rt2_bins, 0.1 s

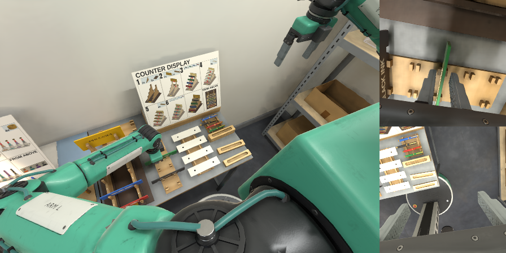R 437 -245 1254, 0 0 -100, 0 -100 0, 110. L 460 261 815, 0 0 -100, 100 6 0, 22. Base. Camera 120 272 1580, 49 -25 -83, -39 -92 5

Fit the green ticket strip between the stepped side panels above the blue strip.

0 128 128 128 128 128 128 0 128 128 128 128 128 128 255 128 128 128
